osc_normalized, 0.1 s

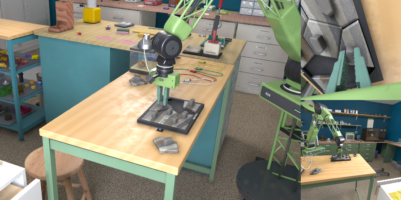R 818 43 27, -1 1 -100, 62 -78 -1, 14. Base. Camera 1306 1069 554, -36 -84 -41, -93 37 6

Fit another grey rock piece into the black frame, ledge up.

[0.003, 0.000, -0.012, 0.000, 0.000, 0.000, 0.85, 0.000, 0.000, 0.000]
